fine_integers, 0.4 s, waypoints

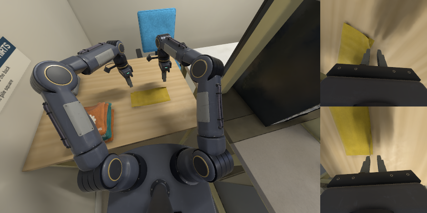R 582 -79 68, -21 -2 -98, 97 12 -21, 20. L 552 149 66, -17 -11 -98, 84 51 -20, 20. Base. Head -5 58. Camera 43 -5 585, 52 -5 -85, -9 -100 0
58216,-7857,6770,-19809,-22421,2282,2017,55157,14905,6627,-14839,-26435,2727,2013,0,0,0,-858,10130

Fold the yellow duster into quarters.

55078,-10467,8573,-20187,-22593,1841,2307,53991,14830,7570,-18647,-24383,1881,2604,0,0,3,-860,10129
